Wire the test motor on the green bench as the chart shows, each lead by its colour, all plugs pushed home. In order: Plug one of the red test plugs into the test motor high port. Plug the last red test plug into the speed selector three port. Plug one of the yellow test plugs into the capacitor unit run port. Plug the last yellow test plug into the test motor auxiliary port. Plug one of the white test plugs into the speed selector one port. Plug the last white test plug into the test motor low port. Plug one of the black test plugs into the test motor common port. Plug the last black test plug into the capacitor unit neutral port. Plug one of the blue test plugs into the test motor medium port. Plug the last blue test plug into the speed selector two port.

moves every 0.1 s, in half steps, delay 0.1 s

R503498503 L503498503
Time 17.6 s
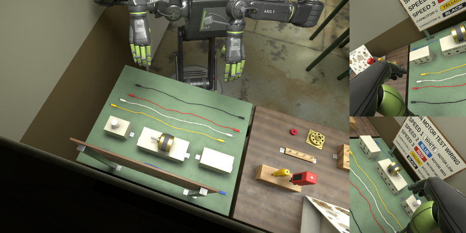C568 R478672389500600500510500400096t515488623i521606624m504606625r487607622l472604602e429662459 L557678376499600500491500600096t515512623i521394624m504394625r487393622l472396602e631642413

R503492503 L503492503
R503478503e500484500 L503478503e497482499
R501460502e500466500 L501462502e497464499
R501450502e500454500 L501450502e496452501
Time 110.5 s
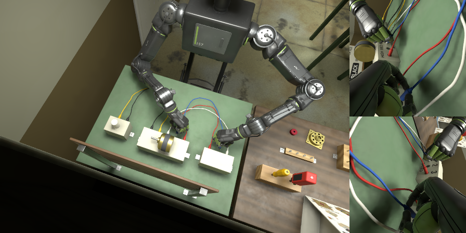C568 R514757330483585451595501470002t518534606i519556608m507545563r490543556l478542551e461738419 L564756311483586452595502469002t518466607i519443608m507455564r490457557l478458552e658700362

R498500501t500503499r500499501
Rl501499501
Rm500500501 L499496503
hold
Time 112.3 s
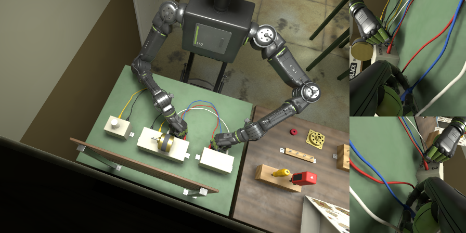C568 R513758326484584449596501471002t518534607i519556608m507545565r490542557l479541552e461738418 L562758307482585450594501466002t518466607i519444608m507455565r490457557l478458552e655702360

R498494501488500502500t500505498 L499492498489500504500t500493497i501506497r500500499l500500499
Rt500504498m500500499 L499492498491500503500i501507497m500500498
R497496499498500501500 Lt500491496i501507496
Rt500505498i500495498 Li501508496r500500499
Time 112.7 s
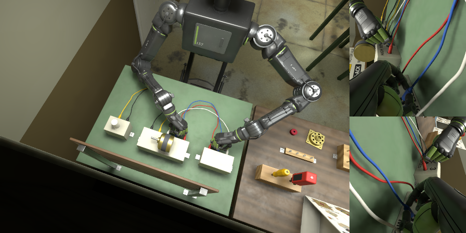C568 R513757326483581444596500471002t518534607i519557608m507545565r490542557l479541552e461739419 L562757307479581445594501466002t519466607i519444608m507455563r490457557l478458551e656702361

R498498501t500506497i501494497
Rt500507497i501493497m500500499r500501499l500501499
Ri501492496
Ri501493496m500500499
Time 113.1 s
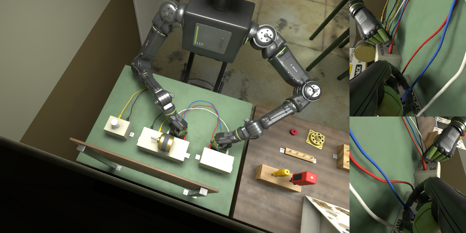C568 R513757326482581444596501471002t518534607i519557608m507545564r490543557l479541552e461739419 L562757307479581445594501466002t519466607i518443608m507455563r490457556l478458551e656702361

R498498501498502501500t501511495i502490494 L499496498500500500500t500487493i502512493m500500501
R496496501496500501500t502518490i504484489m500500501r500499501l500499501 L499496498502504499500t501480488i504518488r500500501l501500501
R496496499494500502500t503523485i505479484 L497494499500508500500t501477485i502520485l501500500
R495496497496498501500m499500500r500500499 L495494497494508502500t502476484r499500500
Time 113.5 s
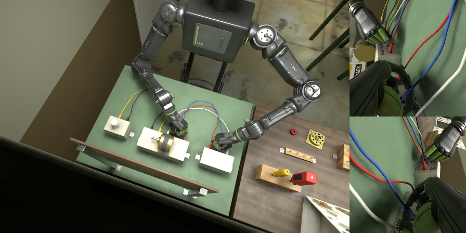C568 R513757326482580442596501471002t518534607i518557608m507545564r490543557l478541552e461739420 L562757307479581446594501465001t519466607i521444608m507455564r490457557l478458552e656702361

R494494496496496501500l500501499 L496492493491506503500i503521485m500500499r500500499
R494494494496494499500t502523485m500500499 L499490490489504504500
R494494494496496499500 L501490489491504503500
hold
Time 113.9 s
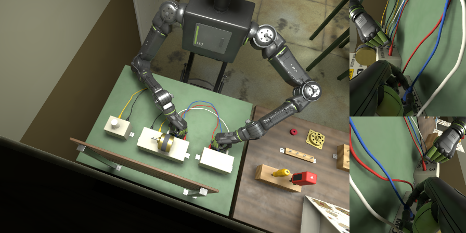C568 R513757326483578440596500474002t519534607i519556608m506545564r490543556l478542551e460738420 L562757307475578443592501461001t520466607i519444608m507455563r490457556l478459551e656702362

hold
hold
hold
R495496497
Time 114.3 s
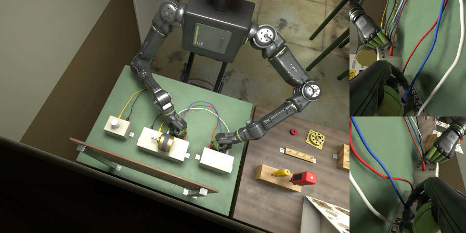C568 R513756325484578439597500474002t518534607i519557608m507545563r490543556l478542551e460738420 L562756306474577442591500459001t521465607i519444608m507455563r490457556l478459551e657702362

R494496494498498501500 L499492490498502501500
R492496490 L497490486498504501500
R489496487498496501500 L498488482498506501500
R488498483500496500500 L497490480498506501500
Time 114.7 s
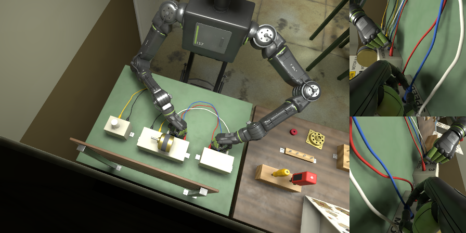C568 R513756325484578439597500476001t519534607i519557608m507545563r490543556l478542551e459738420 L562756306473577443590501457000t522465607i519444608m507455563r490457556l478459551e656703361

R485498482500496500500 L496492476496504501500
R485498480498496501500 L496494474496504501500
R485500480 Lt497478485i505521484e493496492
L497494480498500501500
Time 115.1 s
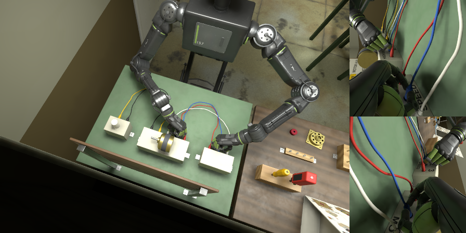C568 R512756323487577438598501480001t521535607i519557608m507545563r490543556l478542551e459737418 L561756304470577444588501453000t524464607i519444608m507455563r490457556l478459551e655703361

hold
L499494485
R488500489t499518489i504483489 L500494487t497483489i504517488
R494498496t499506497i501494497 L498494494t498494497i501507497
R498496501t500499500i500501500 L498494501t500501500i500499500
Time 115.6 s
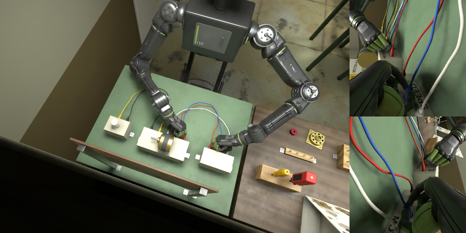C568 R512756323487578438598501480001t521534607i519556608m507545563r490543556l478542551e459737418 L561756304470577444588501453000t524464607i518444608m507455563r490457556l478459551e654703360

R499492503t500497500i500503500 L497490503t500503500i500497500
R500488506t500495500i499505500 L497484505t500505500i499495500
R503474516t497483500i498518499m500499505r500500503l501498502 L503472514t496517499i498483499m500501505r500501502l500500503
R507456527t496482500i498516500m500500506r500499504l500499503 L507456527t494515500i498484499m500502507r500502506l500501503
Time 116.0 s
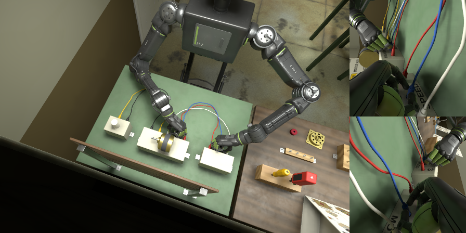C568 R512755323486577438598501479008t521530607i518561608m507545563r490543556l478542551e458736418 L561754304470577443589501453007t524469607i518439608m507455563r490457556l478459551e656701361

R509438546500502500500t497490501i499510500m500500506r500498507l501498505 L513438546500498500500t495509499m500501508r500501505l501502506
R503430560502504499500t498499499m500500506 L517430558502496499500t497502500m500500506r500501503
R477438565504510499500t499502499r499500503l500500502 L515438552504488499500t498499500r500500502l500500503
R446452560506520498500t499502499r500500502l500500502 L509452541505478496500m500500502r500500502l500500502
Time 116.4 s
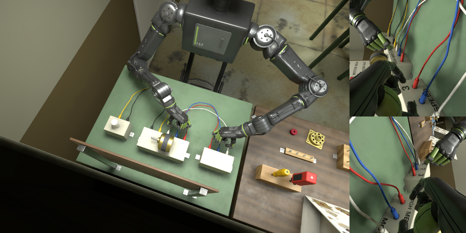C568 R513742333485578439597501477027t517518607i517574608m507544572r490541563l479539556e453734421 L564741313471577443590501456025t518481606i516425607m507457572r490459562l479461557e663694366

R425466554508524497500m500500501r500500502e462488544 L506464530507472496500r500500502
R416472551508526497500 L506472523508470497500m500500501r500500502
R415474549508528497500r500499501l500500502 L505474522508470499500r500500502l500500501
R415474549508528497500r500499501 L505474522508470499500
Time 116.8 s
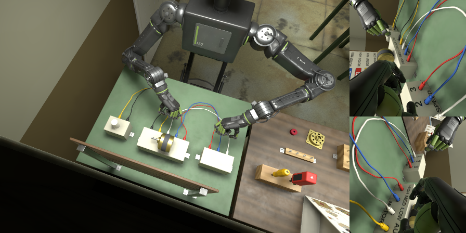C568 R497735345476581446591500460025t516519606i517574608m507544574r490541565l478539558e445731432 L566734319485580443597500474025t517481607i516425607m507457574r490459564l479461559e666691368

R415474549507526496500l501500501 L505474522508470499500r500501501
R415476549507526496500 L505474522508470499500
R417476547507528496500 L507474521506468500500
R417474547506528498500e470466561 L507474521506468500500
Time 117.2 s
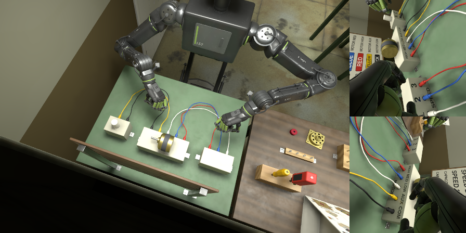C568 R478730356469584456581500442025t516519606i517574608m507544574r490540566l479539559e436724446 L568729323497584445600501496025t517481607i516425607m507457574r490460566l478461559e666690368

R426476544506524498500 L506478519506472500500
R437480538505520496500 L503480516506478500500
R451484529503516497500 L504484513504482501500
R465488520502512499500 L503488509504488501500
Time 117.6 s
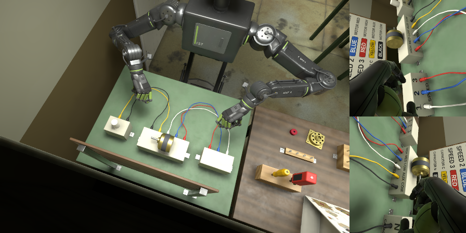C568 R463726364464587465570500429025t516519606i517574608m507544574r490540566l479539559e431717457 L570725327507586450599501515025t517481607i516425607m507457574r490460566l478460559e664689366

R483492512 L502494506502494499500
R495496504
hold
hold
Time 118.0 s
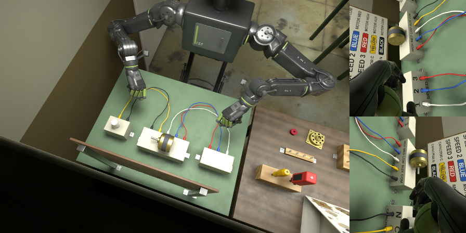C568 R459725366463587467568500426025t516519606i517574608m507544574r490540566l479539559e431715459 L570724328509587451598501520025t517481607i516425607m507457574r490460566l478460559e664689365

hold
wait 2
L503500503
hold
hold
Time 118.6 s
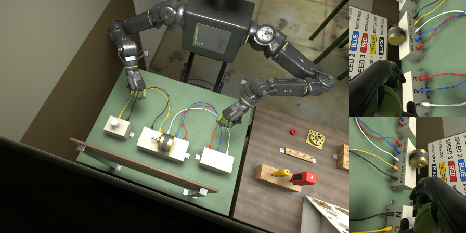C568 R459725366463587467568501426025t516519606i517574608m507544574r490540566l479539559e431715459 L570724328509587451598501520025t517481607i516425607m507457574r490460566l478460559e664689366

hold
hold
hold
hold
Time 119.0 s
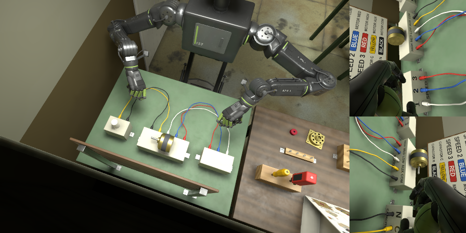C568 R459725366463587467568501426025t516519606i517574608m507544574r490540566l479539559e431715459 L570724328509587451598500520025t517481607i516425607m507457574r490460566l478460559e664689366

hold
hold
hold
hold
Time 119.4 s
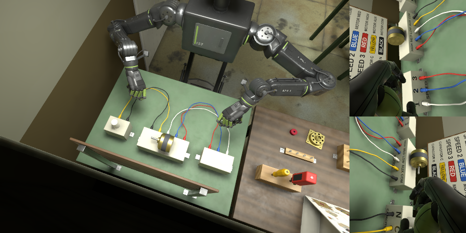C568 R459725366463587467568501426025t516519606i517574608m507544574r490540566l479539559e431715459 L570724328509587451598500520025t517481607i516425607m507457574r490460566l478460559e664689366

done
